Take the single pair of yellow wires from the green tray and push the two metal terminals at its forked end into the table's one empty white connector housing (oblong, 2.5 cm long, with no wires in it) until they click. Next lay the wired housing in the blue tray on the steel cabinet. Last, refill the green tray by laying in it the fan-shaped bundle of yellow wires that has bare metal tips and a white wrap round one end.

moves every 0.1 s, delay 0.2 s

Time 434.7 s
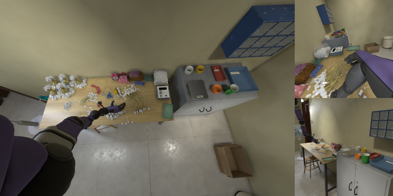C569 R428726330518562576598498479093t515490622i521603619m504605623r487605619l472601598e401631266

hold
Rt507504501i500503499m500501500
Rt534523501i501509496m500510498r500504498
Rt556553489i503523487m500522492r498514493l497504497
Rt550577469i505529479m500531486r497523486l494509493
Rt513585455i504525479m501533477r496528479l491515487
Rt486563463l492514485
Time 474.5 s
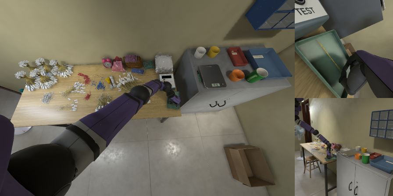C569 R553711319489591461599509494000t518541603i520552602m506534579r492529571l483531563e487610299

R502497500505500500500t500499500i500501500m500500502r500501501l500501502
R499495497507500500500t500496500i499506501m500501503r500501503l500500504
R497494496507500500500t499494501i498509502m500503505r499502506l500500505
R499494499507500500500t500495501m500501503r500500505l500500505
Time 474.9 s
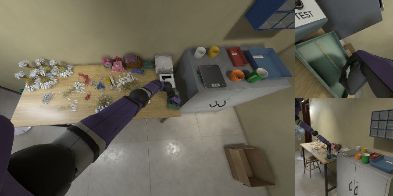C569 R554710319489593465599510494000t518540603i520553603m506534580r492530572l482531564e483621291

R501493499509500500500m500501503r500501503l500501502
R500491497513500499500l500501502
R500488496517500499500m500501502
R500486495519500499500m500500502l500501502
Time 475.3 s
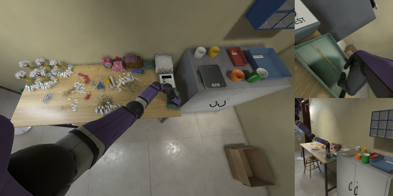C569 R554708319489596474599510495000t518535604i518561604m506536584r492531578l482531569e479628284

R501487496517500500500
R500492498510500500500m500500501
hold
hold
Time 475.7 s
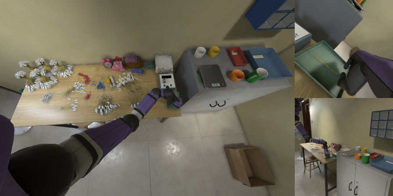C569 R554703318490599497599510497000t518534604i518561604m506536587r492532578l482532570e473638269

hold
hold
R500504500e500504500
R500511500e500511500
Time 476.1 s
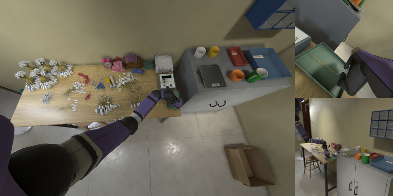C569 R554703318490599500599510498000t518534604i518562604m506536587r492532578l482532571e472639267

R500518499e500518500
R500519500e500520500
R500514500e500515500
hold
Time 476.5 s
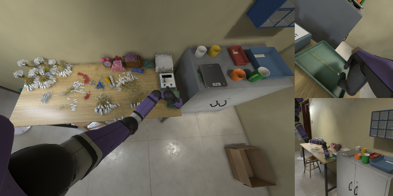C569 R554703318490599500599510498000t518534604i518562604m506536587r492532578l482532571e472639267

hold
hold
hold
R500503500
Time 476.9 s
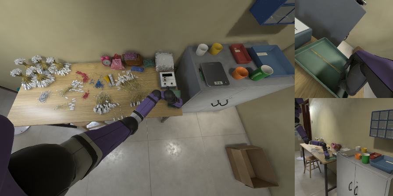C569 R554703318490599500599510498000t518534604i518562604m506536587r492532578l482532571e472639267

R500505500
R500506500
R500506500
R500505500
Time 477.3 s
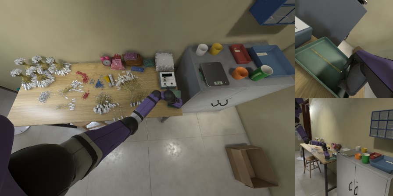C569 R554704318490599500599510498000t518534604i518562604m506536587r492532578l482532571e472639267

R499504500
R499504500
R499504500
hold
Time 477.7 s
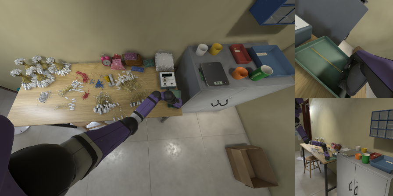C569 R554705318490599500599510498000t518534604i519560603m506536587r492532578l482532571e472639267

R498504500i499503503
hold
Ri499504504
Ri499505504
R498502500
R498501500i499506505
R497500500499500498500
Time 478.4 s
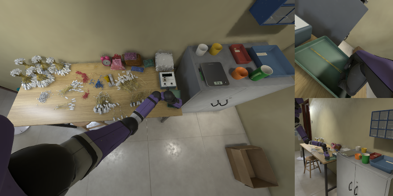C569 R554705318490600501599510497000t518534604i519559603m506536587r492532578l482532571e472639267

R496500500499500495500i499506504
R496501500499500495500
R498503499500500497500i499504502
hold
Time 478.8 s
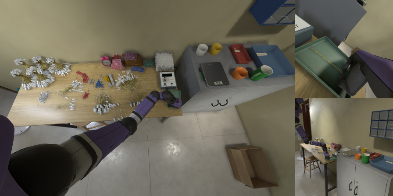C569 R553705318495600500600505497000t518534604i518563606m506536587r492532578l482532571e471640266

R499504499
hold
R499504499i499502502
Ri499502502
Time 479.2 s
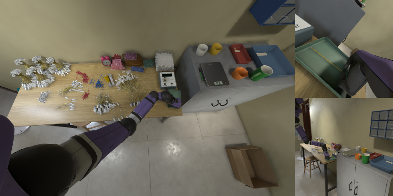C569 R553705318497600501600503497000t518534604i518563605m506536587r492532578l482532571e469640266

hold
Ri499503501
hold
R499502499499500504500
R499501499500500506500i499502502
R500501499500500507500
R500503499500500507500
hold
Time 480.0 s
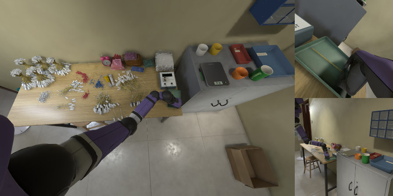C569 R553705318493600500600507497000t518534604i518563605m506536587r492532578l482532571e471640266

R499505499
hold
R498506499i499503502
hold
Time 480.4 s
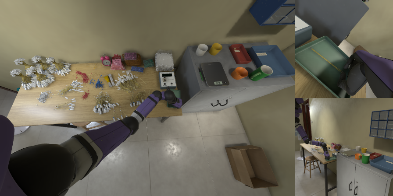C569 R554705318487599501599513497000t518534604i518561604m506536587r492532578l482532571e472639267

hold
Ri499504504
hold
Ri499505504
Rt500505500i500497501
hold
Ri501496500
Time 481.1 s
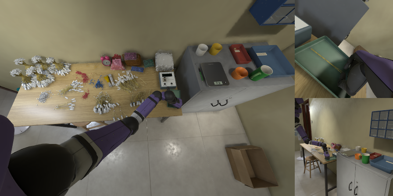C569 R554705318488599501599512497000t518534604i519560603m506536587r492532578l482532571e472639267

Rt500502499i501497500
R498503499t500502500i500497500
hold
Rt500499500i500500501
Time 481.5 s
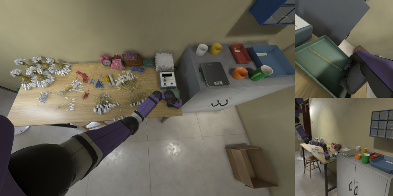C569 R553706318487599501599513497000t518539603i520555602m506536587r492532578l482532571e472639267

Rt501501499i501498499m500499497r500499497l501500498
Rm500498496r500499496l502499496
Rt500503499i500497499m500498496r500499496
Rm500498496r500499496l502499496
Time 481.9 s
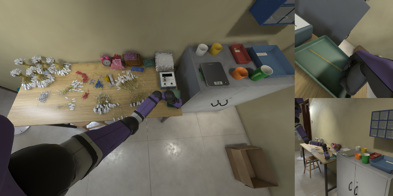C569 R553706318487599501599513497000t518539603i520553602m506536586r492532578l482532570e472639267

Rm500498496r500499496l501499496
Rm500499496r500499496l501499496
Rm500499496r500499496l501500497
R499502499m500499496r500499496l501500497
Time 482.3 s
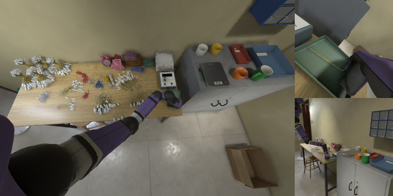C569 R553706318487599501599513497000t517539603i520553602m507533581r492530573l483531564e473639267

R499501499m500499496r500499496
R499500499498500501500
R500500500496500500500i501497498m500500497r500500497l500501499
R500499501493500500500
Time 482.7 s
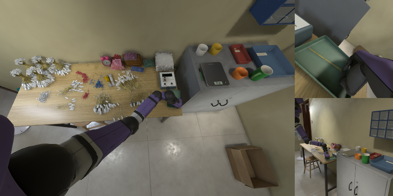C569 R553706318487599501599513497000t517539603i520553602m507532576r492529569l483530560e473639267

R500499502490500499500
R500499503487500500500t500504498r499500497
R500498503485500499500
R500498502484500499500t501504498
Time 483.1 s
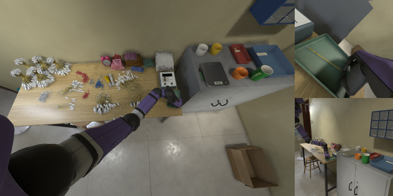C569 R553705318487599492599513496000t518539604i520553602m507532573r492529567l483531559e475636273

R500498502484500499500
R500498502485500500500
R501498503486500500500
R500499501490500500500
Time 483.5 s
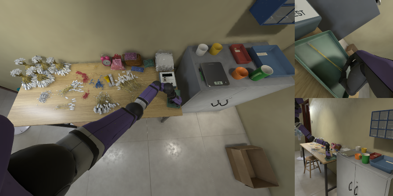C569 R553705318488595472599511494000t518539604i520553602m507532573r492529566l483531558e480627286

R500499500494500500500
R498501498498500500500
hold
hold
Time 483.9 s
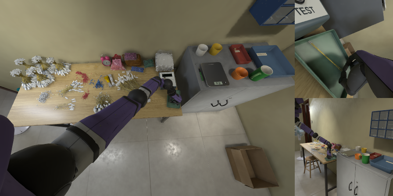C569 R554704318488590458599510492000t518539604i520553602m507532573r492529566l483531558e485614297

hold
hold
R500500500
R500500502
R500500503
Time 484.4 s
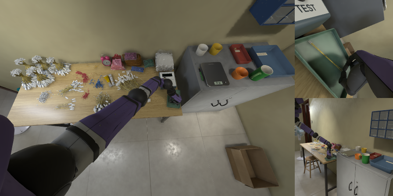C569 R553704318488590458599509492000t518539604i520553602m507532573r492529566l483531558e485614298

R500500503
R500500502
R500500502
hold
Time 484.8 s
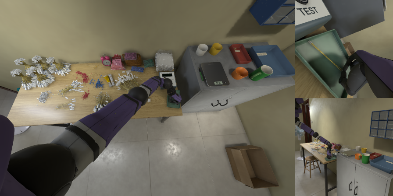C569 R553704319488590458599509492000t518539604i520553602m507532573r492529566l483531558e485612299

R499500501
Rt501505497i500498500
hold
hold
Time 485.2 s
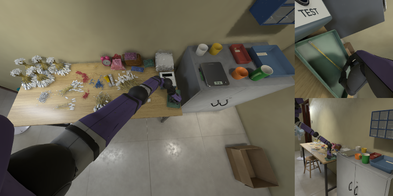C569 R553704319488590458599509492000t518539604i520553602m507532573r492529566l483531558e486611300

R500500501
hold
R500500502i500497498
R500500502
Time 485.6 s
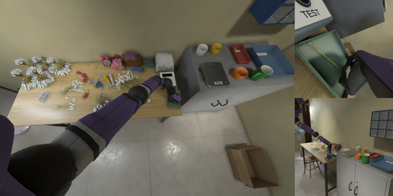C569 R553704320488590458599509492000t518540604i520553603m507532573r492529566l483531558e486611300

hold
hold
hold
hold
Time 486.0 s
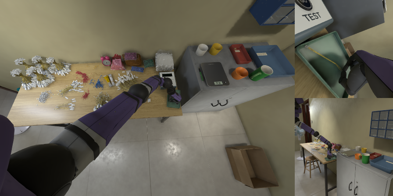C569 R553704320488590458599509493000t518540604i520553602m507532573r492529566l483531558e486609301

R500500499
R500500497t500504498r500500499
Rt500501499i500499499
Rt500499500i500501500r499500500l500500499
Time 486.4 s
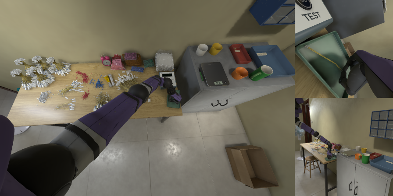C569 R553704320488590458599509492000t518540604i520553602m507532573r492529566l483531558e486609301

Rt500497501i499502501r499500500l499500500
Rt500494500i499508502m500501503r500500503l500500502
Rt500495501i499508502m500502507r500501507l500500504
Rt500497500l501501509
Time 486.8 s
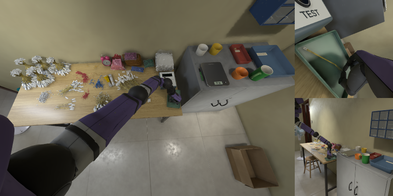C569 R553704320488590458599509492000t518536604i519556603m507532574r491529567l482531558e486611300

Rm500501503r500502507l500501507
Rm500501503r500501503
Rm500501503r500501503l500501502
Ri500501500m500501503r500501502l500501502
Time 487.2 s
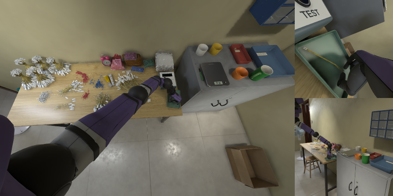C569 R553704320488590458599509492000t518534604i519561604m507534579r491531575l482532566e485611300

Ri499501500m500501503
Rm499501503r500500501l500500503
Rm499501503l500500503
R500498500
R500494499m500501502
R501492499502499499500
R499490498505498499500i500499500
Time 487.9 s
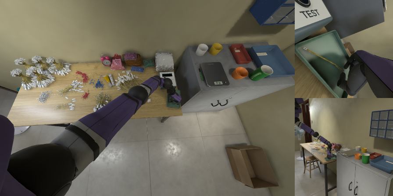C569 R553704320488590458599509492001t518534604i518562604m506536585r491531578l482532570e485611299

R498489497507497498500
R498488497508497498500
R498485497510496497500
R498482497513494496500
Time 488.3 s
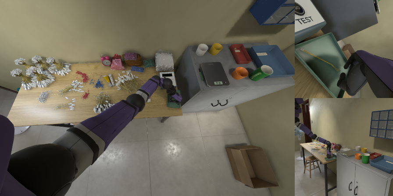C569 R553700319491592463600508495001t518533604i518562604m506536586r491531578l482532570e480622292

R497480495515493495500
R498479496515494495500
R499484497510496497500
R500493499505498499500
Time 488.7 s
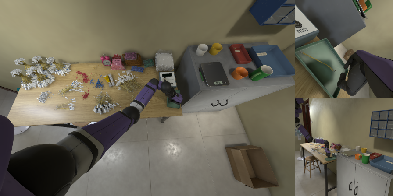C569 R552693319498598479600503504001t518533604i518562604m506536586r491531578l482532570e473634278

R500499501
hold
hold
Rt502501500i500502501
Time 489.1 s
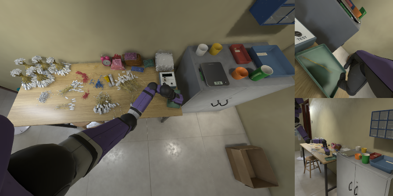C569 R552689318501599488600500508001t518533604i518562604m506536586r491531578l482532570e470638271

Rt519510502i499511507m499504510r500501503
Rt538526498i499540509m497538534r497515524l498503509
Rt543542486i504562497m498585528r493560539l488529530
Rt527550474i507561482m499599500r490596517l481567524
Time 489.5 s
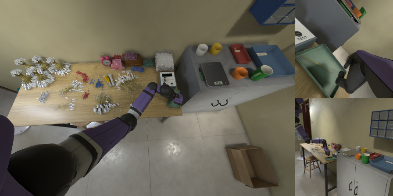C569 R552689318501599488600500508001t530539607i518570610m505539594r491532581l482533571e470638271

Rt500547470i509538479m501568482r494588489l479574503
Rt487531479r500546480l489552486
Rt493512490i502502497l497524484
Rt497497503i496484515m500488509r501498502
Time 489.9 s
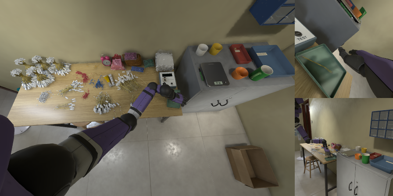C569 R552689318501599488600500508028t565596578i525638596m504641606r482630603l461603595e470638271

Rt497481511i491455528m499448520r501472517l501492506
Rt487468513i493427524m500416505r504424512l507456518
Rt475459505i497434510m502414473r507412486l516428502
Rt471461497i499461499m502449470r507433465l517433479
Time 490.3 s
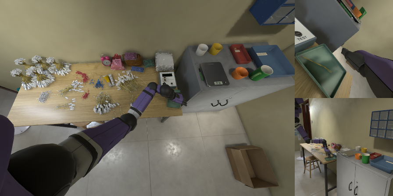C569 R552689318501599488600500508003t555591584i519608617m504609622r484617612l461610591e470638271

Rt480475494r504471471l505461472
Rt489487497i500495499m501494492l506485480
Rt496496498i500496499m501496493r501496492l504496492
R494499503501498499500t497497498i500496499l503498496
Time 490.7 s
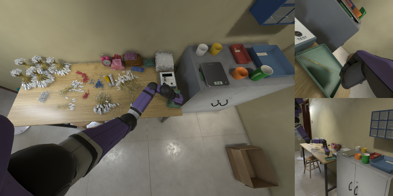C569 R552689318501599488600500508000t525549582i517555621m506540594r491534585l477535577e470638271

R480496512503492498500i500496499
R466493520505486497500r500500498l501500499
R460492524505483496500
R460492524506483496500
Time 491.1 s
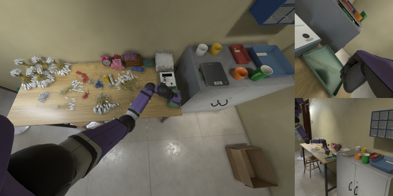C569 R547688321503600491599498514000t522545580i518551620m506537588r492531579l481532571e468639270

R461492524506484496500
R461493523506484496500
R461492524506484496500
R460494524506483497500
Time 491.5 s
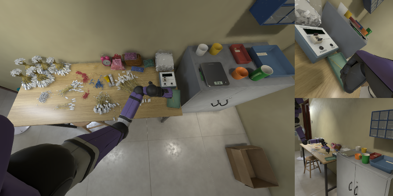C569 R532685331510599500593491536000t522545580i518550619m506537588r491532578l481532571e458644261

R457497526505483498500
R455500527504484499500
R454501529503484499500
R454501529503484499500
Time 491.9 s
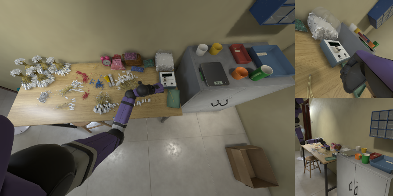C569 R516683342513599509582484556000t522545580i518550619m506537588r491532578l481532571e452647252

R454502529503483499500
R454502529503483499500
R455501529503484498500
R454501528503484498500
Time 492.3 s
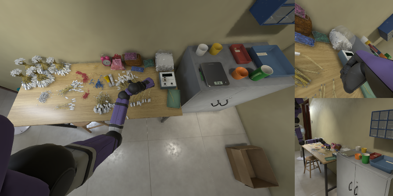C569 R497684354512598516567480572000t522545580i518550619m506537588r491532578l481532571e449647249

R454501529503484499500
R455501529503483499500
R455501529503483499500
R454502528503484499500
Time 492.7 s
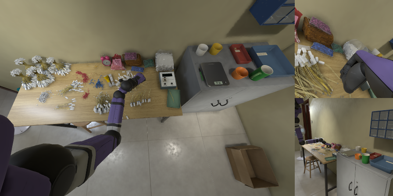C569 R479684366511597522549476584000t522545580i518550619m506537588r491532578l481532571e448647250

R454502528503484499500
R455500530503484499500
R455501529503484499500
R455501529503483499500
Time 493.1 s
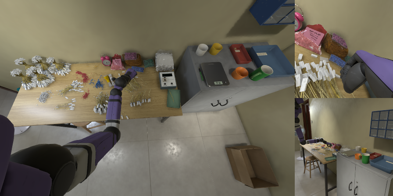C569 R460685378507596527528472592000t522545580i518550619m506537588r491532578l481532571e447646254

R455501529503483499500
R462501525502486499500
R477500514501492500500
R493500504
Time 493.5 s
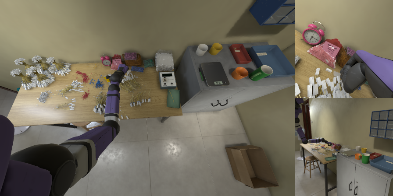C569 R442685389502595532506468595000t522545580i518550619m506537588r491532578l481532571e445644263

hold
hold
hold
hold
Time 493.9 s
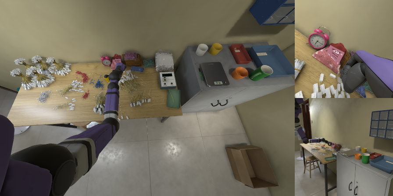C569 R438685392501595532502468595000t522545580i518550619m506537588r491532578l481532571e445643266

R502510506
R503519513
R504525518
R504523516
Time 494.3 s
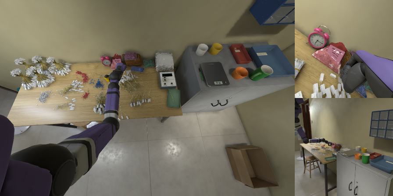C569 R439688393501595532502468595000t522545580i518550619m506537588r491532578l481532571e445643267

R502520511
R501515507
R499512504
R500511504
